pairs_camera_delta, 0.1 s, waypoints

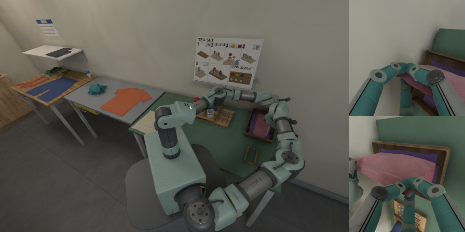R 594 39 959, 39 25 89, -73 68 13, 0, tips 0 -4 148, 8 3 148, -4 8 148. L 699 -89 1080, 71 6 70, 34 84 -42, 0, tips 0 5 148, 6 -3 148, -7 -7 149. Base. Camera 892, -13 -74 -66

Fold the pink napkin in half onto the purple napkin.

R: position x=+14 y=+12 z=+5 rotation rx=-1.1 ry=+0.6 rz=-0.4 grip=+6 thumb thumb_x=+0 thumb_y=+15 thumb_z=-9 index index_x=-18 index_y=-9 index_z=-12 middle middle_x=+13 middle_y=-13 middle_z=-11 | L: position x=+15 y=+11 z=+6 rotation rx=-3.1 ry=+3.3 rz=-4.2 grip=+8 thumb thumb_x=+0 thumb_y=-16 thumb_z=-9 index index_x=-16 index_y=+10 index_z=-12 middle middle_x=+18 middle_y=+13 middle_z=-13 | base forward=+0 left=+0 turn_left=+0.0
